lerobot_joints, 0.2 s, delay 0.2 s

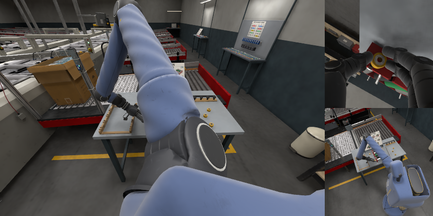R joints -47 134 -4 111 -74 34 165, 353 -667 55, -75 -10 -65, 48 -77 -42, 20, tips 0 -23 177, 15 15 177, -15 23 179. Torso joints 673. Base. Head -74 37. Camera 80 -92 653, 22 -77 -60, -96 -28 0
{"j1.pos": -47.1, "j2.pos": 133.7, "j3.pos": -3.6, "j4.pos": 110.6, "j5.pos": -73.6, "j6.pos": 34.2, "j7.pos": 164.9, "grip.pos": 13, "thumb_x.pos": 0.0, "thumb_y.pos": -22.7, "thumb_z.pos": 177.2, "index_x.pos": 15.2, "index_y.pos": 15.5, "index_z.pos": 176.9, "middle_x.pos": -15.2, "middle_y.pos": 23.4, "middle_z.pos": 179.2, "t1.pos": 672.6, "forward.pos": 0.0, "left.pos": 0.0, "turn_left.pos": 0.0, "pan.pos": -73.8, "tilt.pos": 36.7}

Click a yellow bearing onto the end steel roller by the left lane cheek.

{"j1.pos": -47.3, "j2.pos": 133.8, "j3.pos": -3.5, "j4.pos": 111.0, "j5.pos": -73.4, "j6.pos": 34.4, "j7.pos": 163.6, "grip.pos": 3, "thumb_x.pos": 0.0, "thumb_y.pos": -16.7, "thumb_z.pos": 175.2, "index_x.pos": 15.2, "index_y.pos": 16.2, "index_z.pos": 176.9, "middle_x.pos": -15.2, "middle_y.pos": 12.4, "middle_z.pos": 176.0, "t1.pos": 672.6, "forward.pos": -0.1, "left.pos": 0.0, "turn_left.pos": 0.0, "pan.pos": -73.8, "tilt.pos": 36.7}
